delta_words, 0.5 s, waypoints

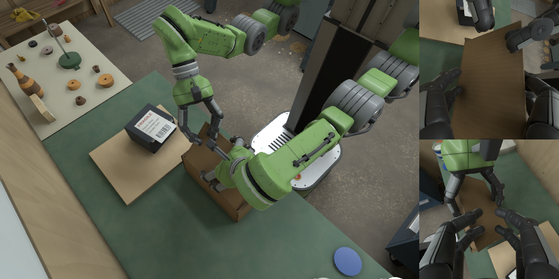R -41 544 337, 21 79 -58, -94 0 -34, 20, tips 18 -18 147, 18 18 146, -18 18 147, -18 -16 146. L 5 606 295, -25 80 54, 68 -25 69, 100, tips 18 59 147, 18 -58 147, -18 -60 146, -18 60 146. Base. Camera 1610, -4 86 51, 100 5 0

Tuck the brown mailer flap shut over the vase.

R right 16 down 32 away 16 tipaway 0 open 1i500500500m500501500r500497500 L right 7 down 15 away 7 tipnear 9 tipleft 9 close 1t500499500i500500500m500505501r500491502 B500500500
